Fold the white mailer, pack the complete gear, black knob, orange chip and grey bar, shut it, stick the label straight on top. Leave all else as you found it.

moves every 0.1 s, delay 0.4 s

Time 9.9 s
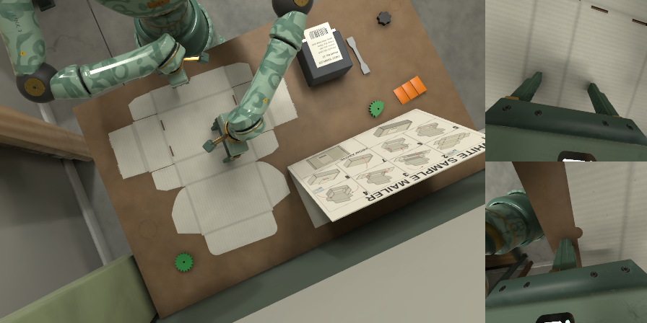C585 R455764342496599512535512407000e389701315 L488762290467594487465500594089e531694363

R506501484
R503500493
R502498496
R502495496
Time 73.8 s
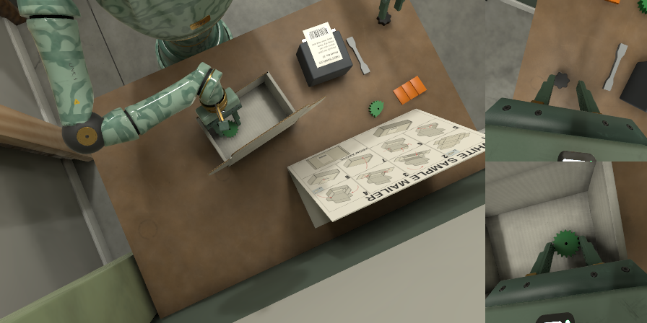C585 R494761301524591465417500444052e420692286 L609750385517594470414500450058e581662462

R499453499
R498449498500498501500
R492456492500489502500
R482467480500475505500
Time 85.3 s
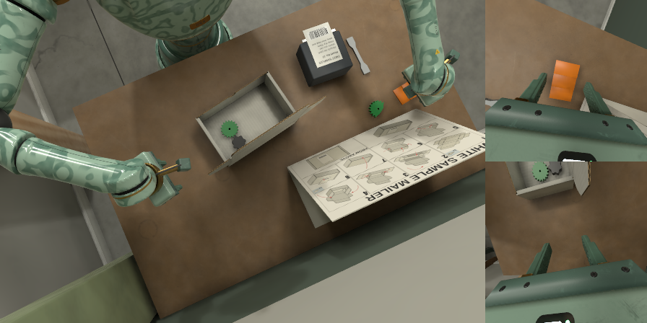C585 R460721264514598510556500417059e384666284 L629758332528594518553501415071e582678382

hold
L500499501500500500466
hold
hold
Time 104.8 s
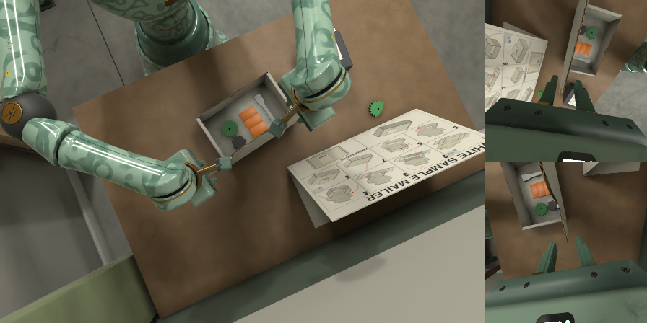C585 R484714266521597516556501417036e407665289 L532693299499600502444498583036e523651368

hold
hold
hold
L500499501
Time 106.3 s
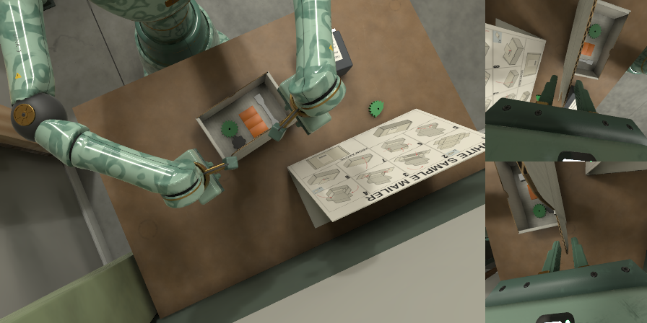C585 R486719267520597516556502417006e409667289 L533701299499600502444498583018e526655369

L499501504488499492500e539503524
L498501505487500491500
L498502505484500488500
L497504506477499484500
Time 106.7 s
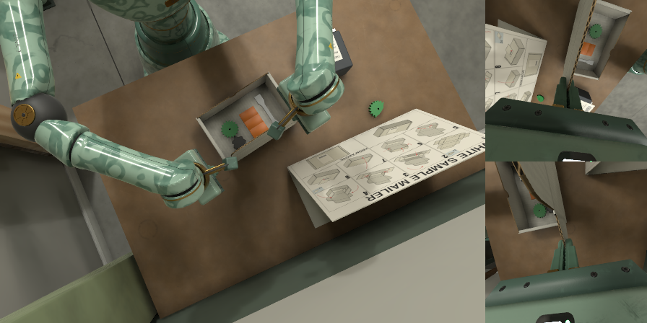C585 R486719267520597516556502417002e409667289 L533701299501600499444502583002e528656371

L497505508472499480500
L497507508467500477500
L498509507464500474500
L498511506463500473500
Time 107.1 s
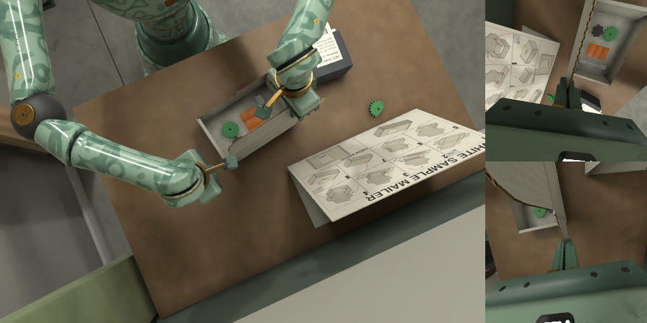C585 R486719267520597515556501417002e409667289 L532701300517596476446529579002e543657381

L499512505462499473500
L500512504463499474500
L501512503465498475500e486544499
L501511501467498477500e481539494
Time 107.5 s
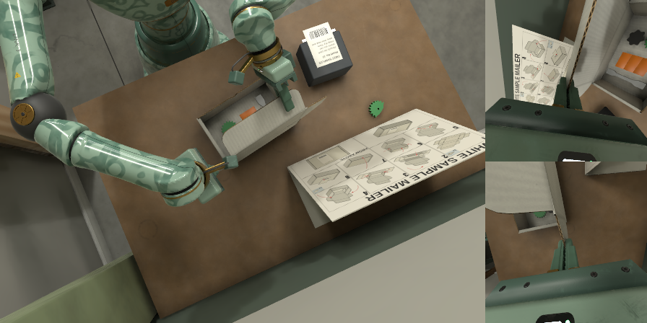C585 R486719267520597515556501417002e409667289 L530703303545560434466580549002e554664393

L502510500469498478500e477536493
L502508500473498481500e475533493
L502506501477498484500e475528493
L501504501486498490500
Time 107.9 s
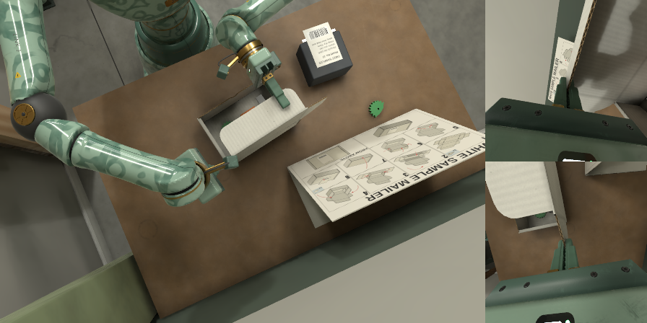C585 R486719267521597515556501417002e409667289 L529707305555496417502600496002e552683395

L501501501495498496500
L501500501499499499500
hold
hold
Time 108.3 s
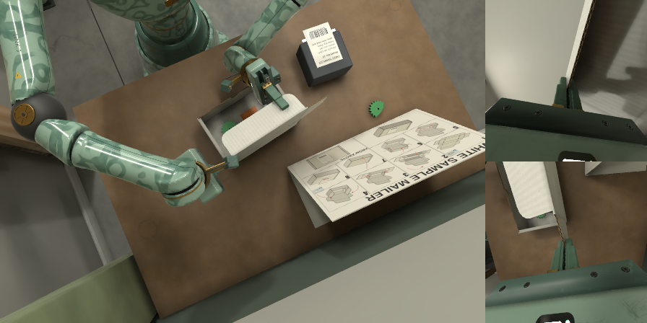C585 R486719267520597515557501418002e409667289 L529710304549451428527587459002e542696392

L501500501500499499540
L501500501500499499540
L501500501500499500521
hold
L501499500501500501500
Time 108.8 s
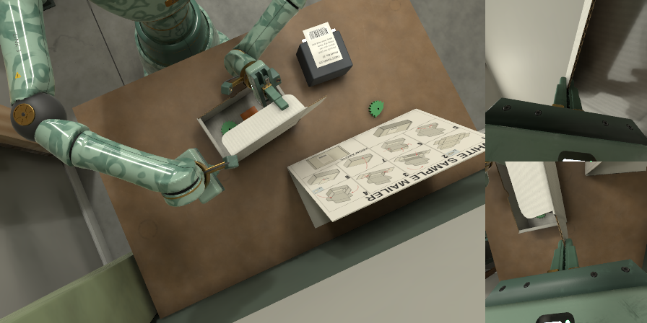C585 R486719267520597515557501418002e409667289 L529710304548449428528586458002e540698391

L502496499515500510500
L502492499531499521500e530465508
L503489503540500527500e533455510
L504487507543500529500e530452512
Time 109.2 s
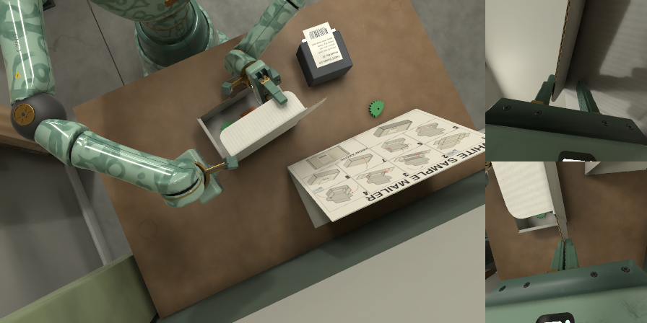C585 R486719267520597515556501417002e409667289 L529710305549449429528586458042e540698391

L510487513541500528500e526462518
L520487519536501524500e524465524
L528490521533500521500
L529495519533498518500
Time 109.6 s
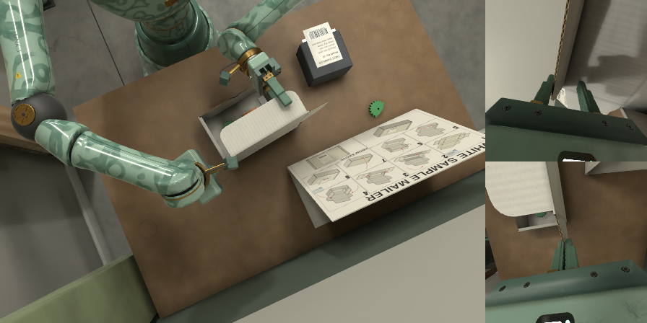C585 R486719267520597516556502417002e409667289 L530708305557492418504600494044e550686395

L527500514534498517500
L525503511533499519500
L522507507529500523500
L516512502523501529500
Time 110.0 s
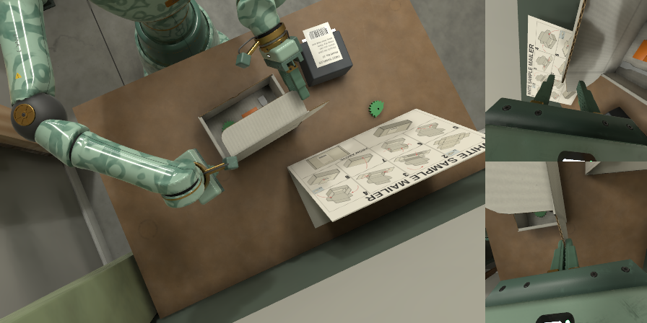C585 R486719267520597516556502417002e409667289 L538703312548555432470583546044e560670403

L511516496516502533500
L509520492512502533500
L505523492508502527500
L499526494504501516500
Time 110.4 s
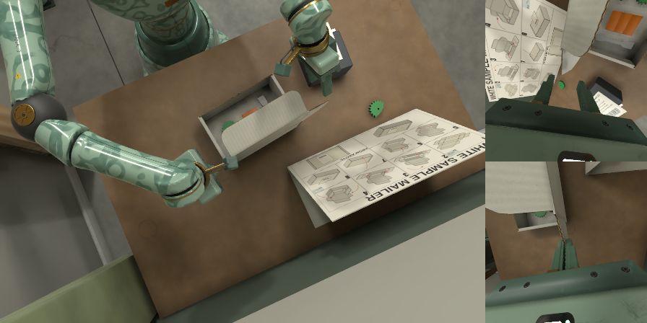C585 R486719267520597516556502417002e409667289 L550705316527591467451542576044e560660402

L496522497
L497511499
hold
L500500501
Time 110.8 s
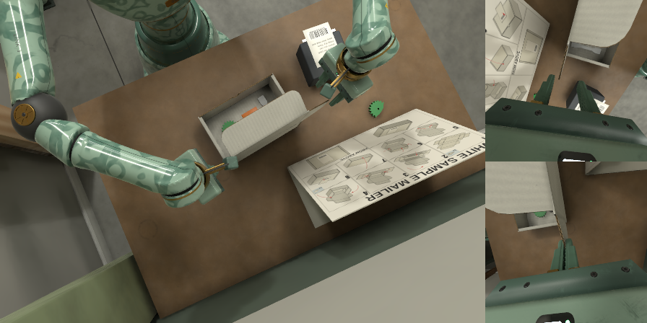C585 R486719267520597516556502417002e409667289 L553713314482597486444501583044e554665393

hold
R499499501500501500500 L502499498499501500460
R499499502499503499500 L504499493499503499460
R497500505499510499500 L502499495498497499461
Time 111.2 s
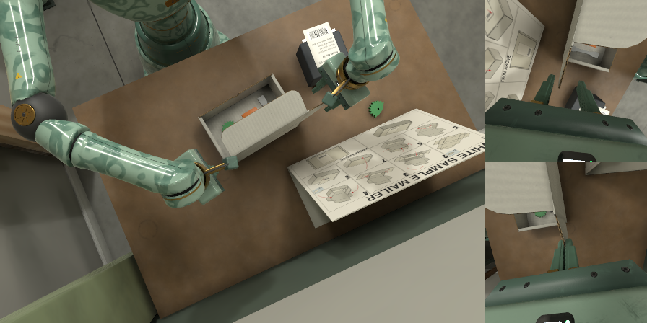C585 R486719267520597516556502417002e409667289 L552719313477597487444498583044e552669391

R493500511498521498500 L496500504498483498500
R492500517497531497500 L489500513497470498500
R493501523497538496500e471491498 L484501517496462499500
R495502525497541495500 L481503517494459499500
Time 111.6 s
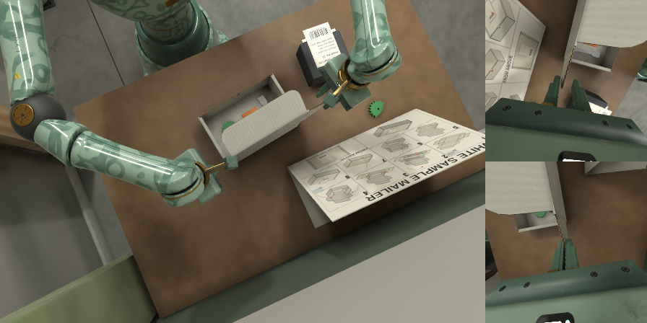C585 R486719267521597515555501416002e408667289 L553719311478597487446499584008e551669390

R497504526496542493500 L478504515493458499500
R499505527495542491500 L475506513491458500500
R502507527496541489500 L475508511489459501500
R505509525496541487500 L475509508488460501500
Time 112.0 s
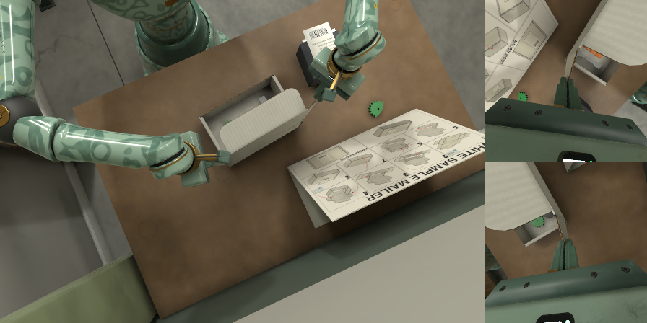C585 R483720274528596500515495401002e397665288 L550719315488596475418505557002e559669401

R507510523496539486500 L476510505487461502500
R509510520497536485500 L478510502486464503500
R510510517497532484500 L481509500485467503500
R509510514498526486500 L485508498487473503500
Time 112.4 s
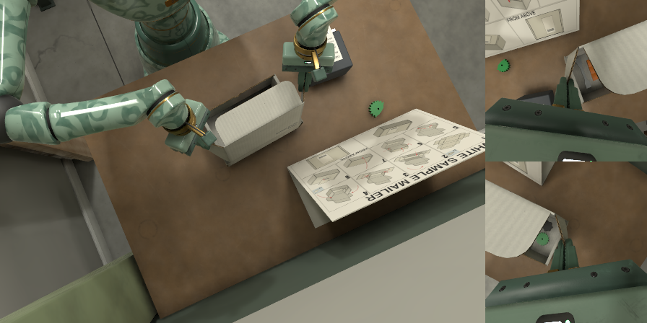C585 R482721285532591473454490412002e394663288 L540721320510591459400510498002e563668410

R507508511499520488500 L488507498489480503500
R504510509496513489500 L491509500489487499500
R499516509489506489500 L493515505486494493500
R496522510483502488500e503543509 L494521508483497488500
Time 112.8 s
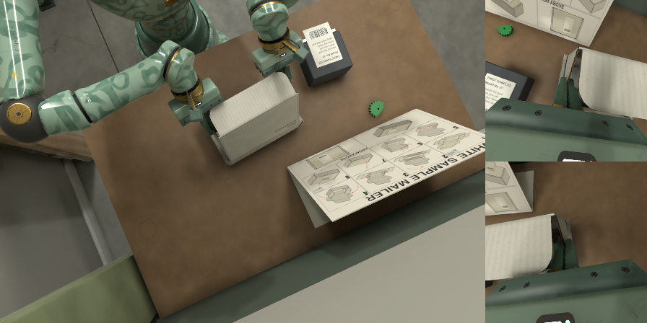C585 R486725293530581449414500450002e407666289 L531725322531581450417499445002e560672404

R496526510481501486500e497560516 L494526508480498486500
R496528508480501486500e493563521 L495527505479499486500e485546510
R497528506480501486500e492556524 L496527504479499486500e481551515
R498523505485500489500e493540520 L497522503484499489500e482541513
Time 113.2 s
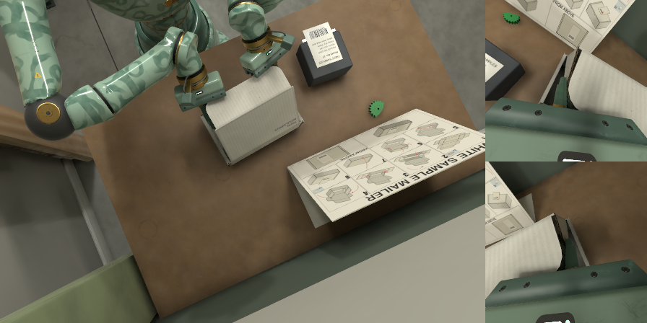C585 R487729297532568435406513467002e414673291 L527729322543569441429485431002e557680402

R499513503494500495500 L498512502493499494500e489521507
hold
R500503501
hold
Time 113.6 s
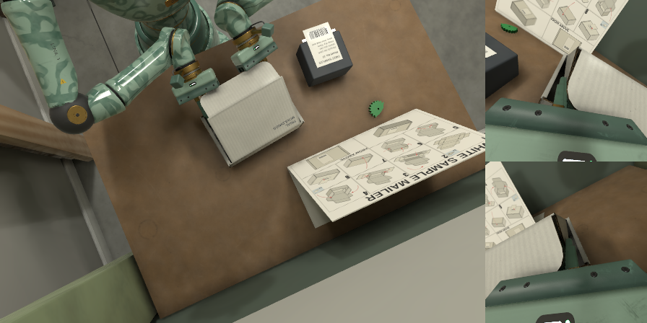C585 R485739300543535417410520461002e411698299 L525739325554536424426478437002e552698407

R500503501502500500512 L500501499501500499512
hold
hold
L501500499
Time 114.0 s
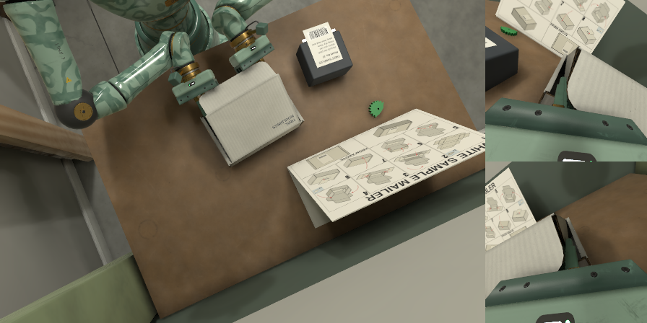C585 R485742301545526415411522460002e410702302 L524742326556528422425476438002e549703409

R499499500 L501499499
R499498501e496504501 L500498500e500503502
R498495503e493507503 L498495503e499506507
R496491506e490510505 L496491507e499507510
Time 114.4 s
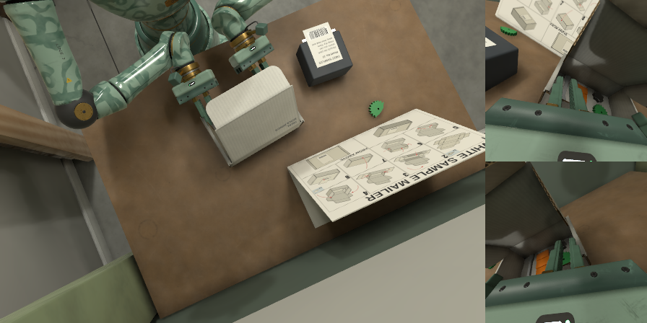C585 R485743301545527415411522460014e410703302 L524742326556528422425477438014e549703409

R488487506e482511505 L499487514
R475487502e468509502 L510487523
R469487489500495505500e457491491 L522486530501501498500
R474488474501485514500e453456473 L531485535503502494500
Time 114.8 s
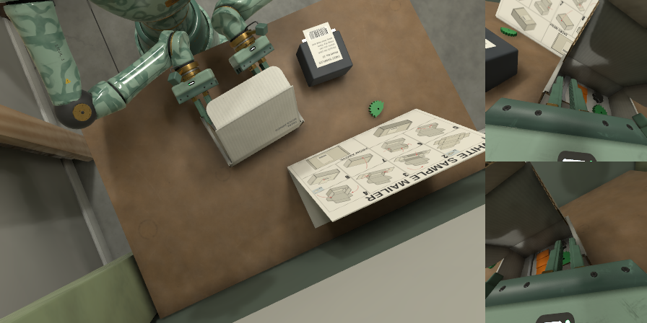C585 R484742302545528415411523460014e409704302 L524742326556528422425477438014e549705410

R484483467503477523500 L532488537507505485500
R495473470504473528500 L526496536513510472500e520472529
R503464476505472530500 L520502535517513462500e515474520
R506461479505472531500 L517504534518515459500e511478522
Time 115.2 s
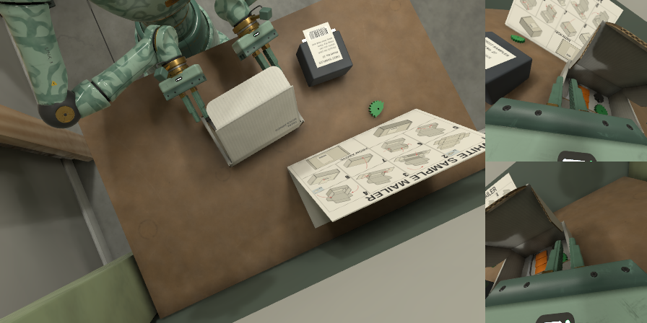C585 R476737301547530417412520458014e396705302 L528736335556528422424478438014e554702419

R507461482505471532500 L516505533519515459500e507486535
R511462486505469532500 L515506533519515459500e503491545
R518464493506468531500e525448502 L515506533519515458500e500491550
R527471502506468530500 L515506533520515458500e497488552
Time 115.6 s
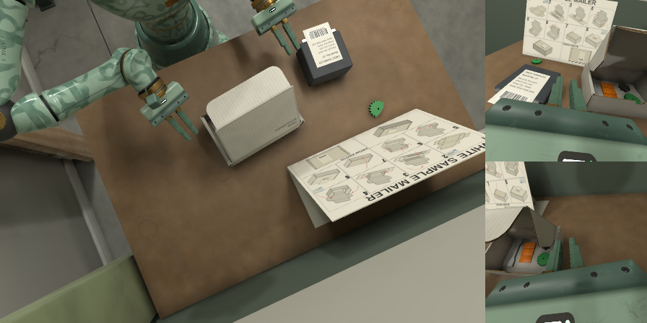C585 R472726289557554439431492428014e381672290 L539734351554522419416518449014e563690432

R534480513506469528500 L515506533520515458500e493486553
R538489523506472525500 L514506533519516459500e490483551
R540496529506475522500 L511505528515513466500e491485538
R540500531505477519500 L505503514508507482500
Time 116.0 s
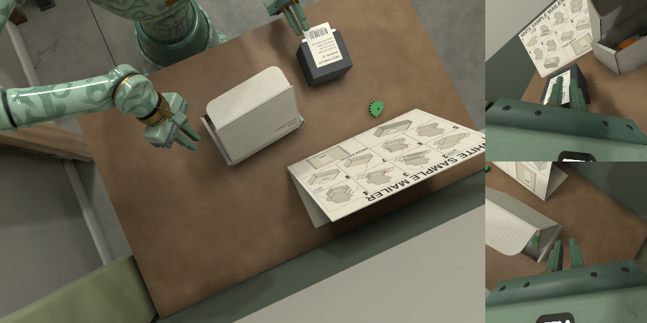C585 R477710282546582467476476406014e383646290 L545736365546515413438576480014e565685449

R537502529505479516500 L501500503
R534502526505481514500
R526500520504486511500
R513500511501493505500
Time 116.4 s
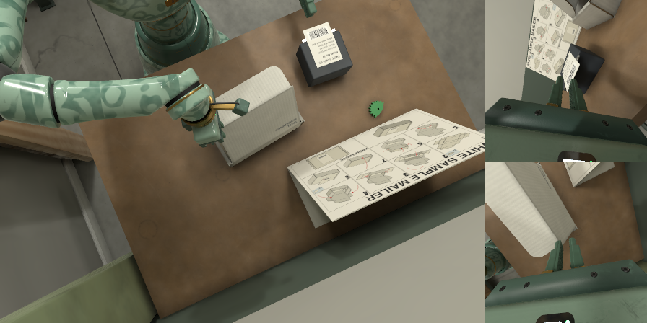C585 R493704290521597490524485404014e411636293 L551739378536515408490599512014e561678469

hold
R498500499
hold
hold
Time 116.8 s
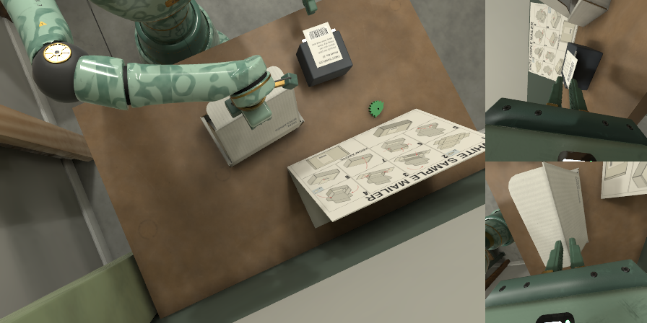C585 R508705302500600500552500414014e436640302 L551739379535516408494599515014e561678471

hold
L500500500
hold
hold
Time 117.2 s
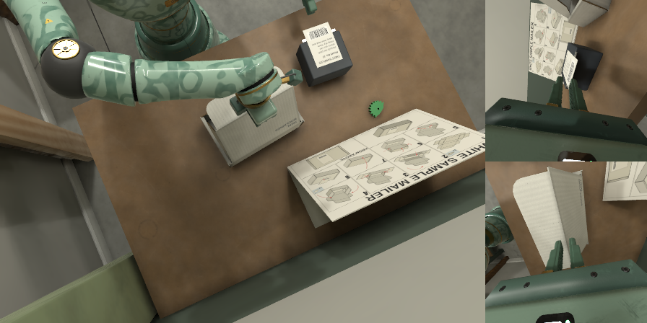C585 R508705302500600500553500415014e437640303 L551739379535516408494599515014e561678471

hold
R501502500500501500540
R503506500500501500540 L499500500
R502511500500500500540
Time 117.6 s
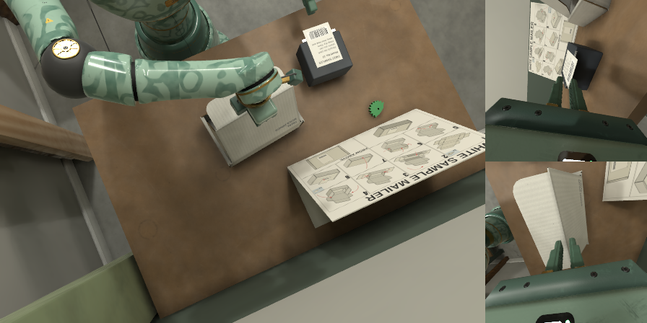C585 R508705302500600500553500415014e437640303 L551739379535516408494599515014e561678471

R500514500500500500540
R498517502500500500540
R496520507500500500525
R492526512
R490533515
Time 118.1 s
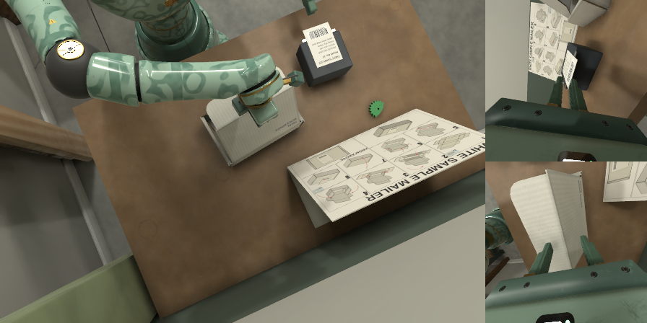C585 R509708302500600500552500415056e438642303 L551739379535516408494599515014e561678470

R491538514e498516496
R493539511e501517498
R496536507e502519499
R498531504e503517500
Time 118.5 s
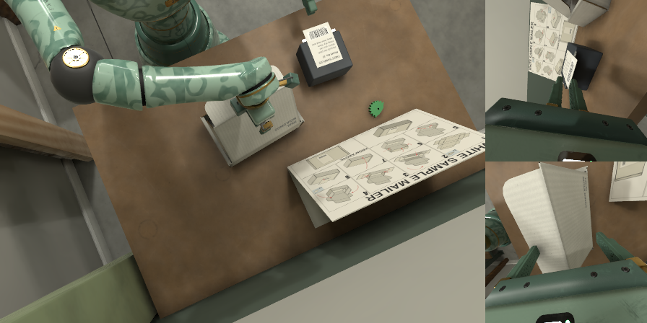C585 R508717305500600500552500415110e438646301 L551739379535516408494599515014e561678470

R499518501
hold
hold
hold
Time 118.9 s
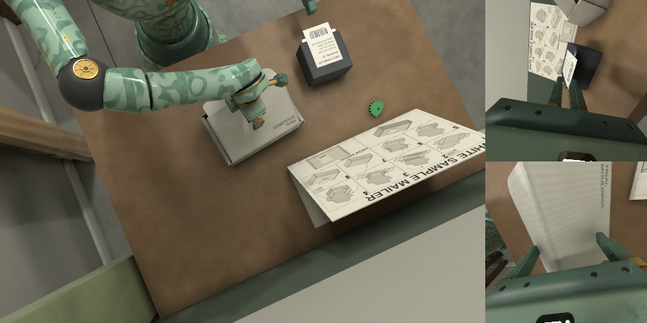C585 R505733310500600500552500415110e438653300 L551739379535516408494599515014e561678470

R501500497501500500472
R502500495
R503501495
R502502498500500500500
R501504499
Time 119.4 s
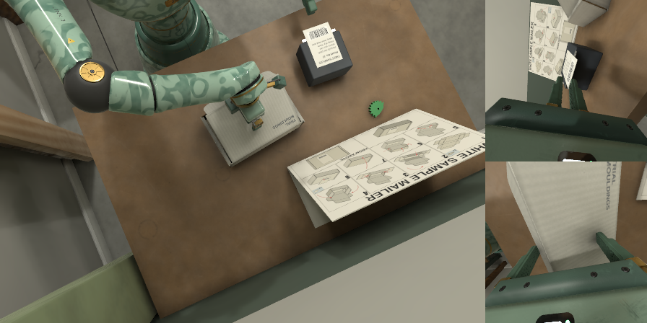C585 R504737310500600499552500415110e438656300 L551739379535516408494599515014e561678471

R500506500
R499508501
R499509501
R499508500
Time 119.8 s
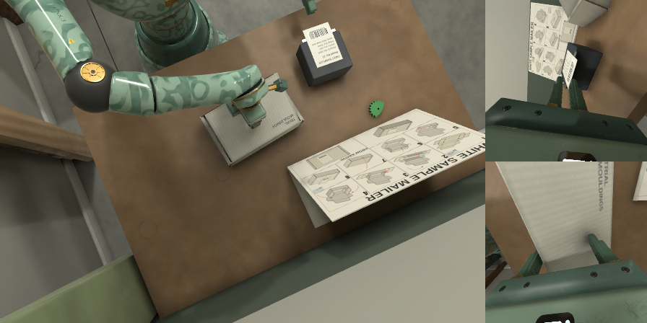C585 R506737308500600500552499415083e439656301 L551739379535516408494599515014e561678470

hold
hold
hold
R496504506502500501527
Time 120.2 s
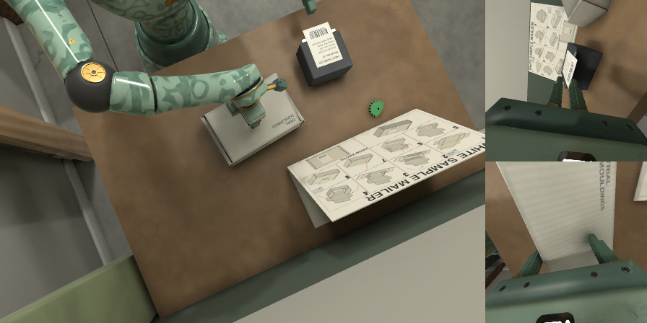C585 R505739309501600499552498415083e439657301 L551739379535516408494599515014e561678470

R492506511
R493509510
R496511505
R498512502
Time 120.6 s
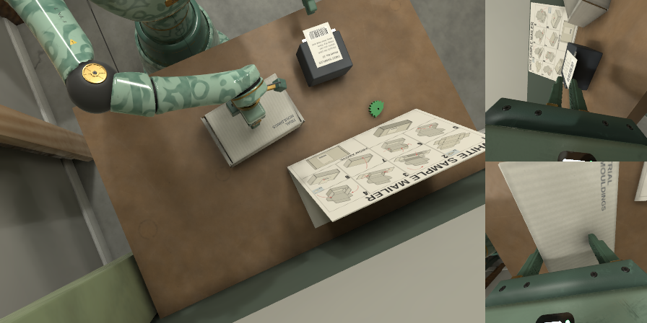C585 R505739309501600498552498415083e439657301 L551739379535516408494599515014e561678470

R499510501
R499506501501500501500
hold
hold
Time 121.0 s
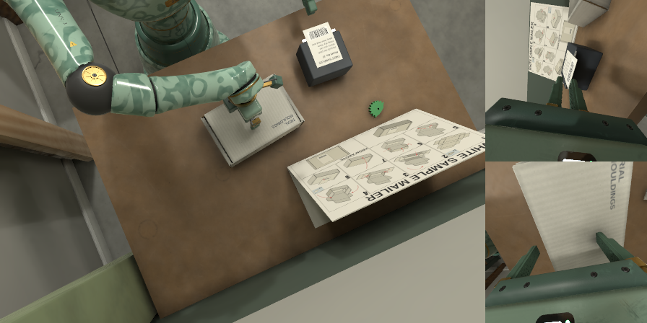C585 R504743312501600499552499415110e438659300 L551739379535516408494599515014e561678470

R499490499501504501500 L500500500500500500526
R499480495501510501500 L501501498
R500477486501526500500 L505509487
R499481478501542500500e498481500 L508516475
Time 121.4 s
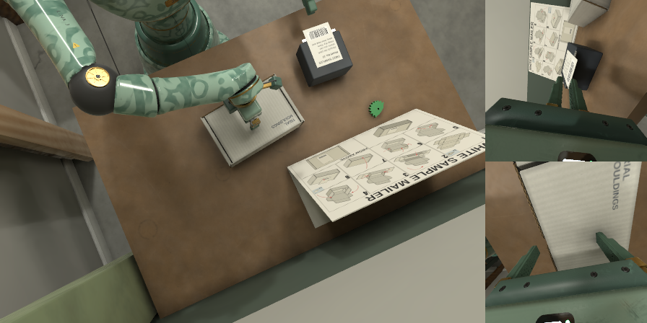C585 R503745312501600499552499415110e438660300 L551739379535516408494599515014e561678471

R500485472501549501500e499482502 L509513473500501500500
R500487471500550501500e500487502 L508506478
R500488473500550500500e498493500 L504500488
R499488474500550500500e498497499
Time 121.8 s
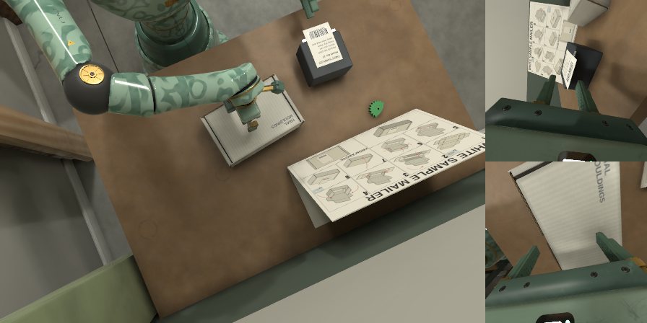C585 R503739309500600500535499406110e437656300 L552741377535516408494599515040e562679468

R499488473500550500500e498501498
R500489475500547500500e497503498
R500494484499530500500e499503499
R500498495499511500500 L500500500
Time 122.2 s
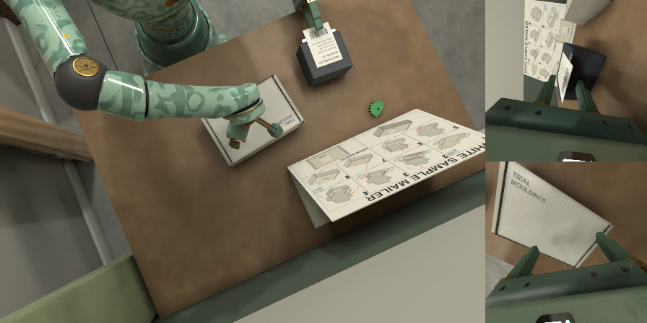C585 R503733297500600500463500407110e437650300 L556745368534516407494599514040e563683461

hold
hold
hold
hold
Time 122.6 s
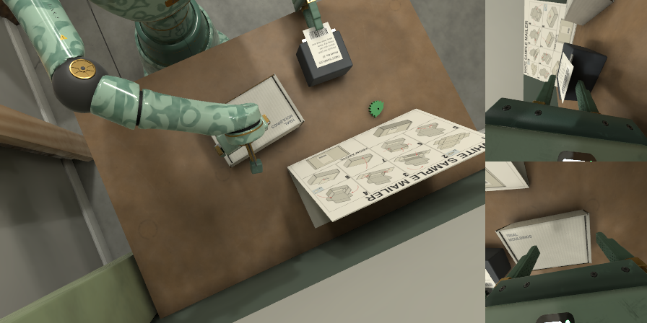C585 R503729287500600500416500446110e436651300 L555744367534516407494599515040e563683461

hold
L499499500
R499499500
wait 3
R500500500500500500460 L500500501500500500460
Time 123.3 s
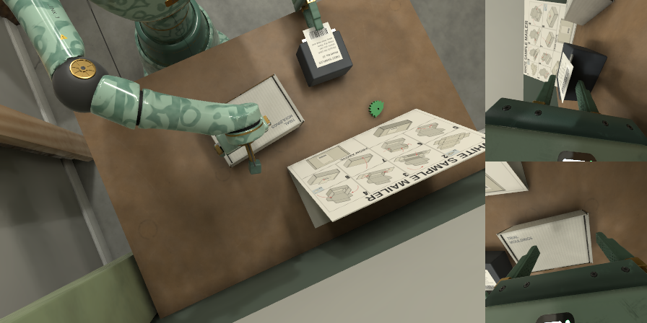C585 R503729287500600500415500448110e436651300 L555745367534516407494599515040e563683461

R500500500500500500460
R500500501500500500460
R500499501500500500460
hold
